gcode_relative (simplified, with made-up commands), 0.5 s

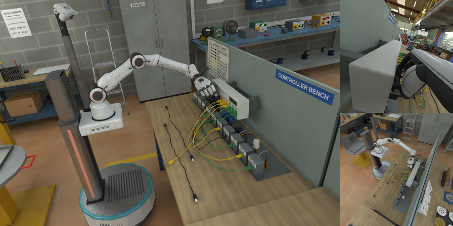R 863 -154 190, 39 -37 -84, -9 -93 36, 2, tips 21 51 153, 25 84 157, 9 65 89, -14 61 79, -31 59 71. Base. Camera 285 -1569 912, 14 87 -47, 97 -22 -11

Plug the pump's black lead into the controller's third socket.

G91 G1 X-5.5 Y-0.3 Z-0.4 A-0.1 B0.1 C-0.2 S4.0
M100 (thumb) -6.2 -19.4 8.8
M100 (index) -4.0 20.3 10.4
M100 (base) 0.5 0.0 0.0
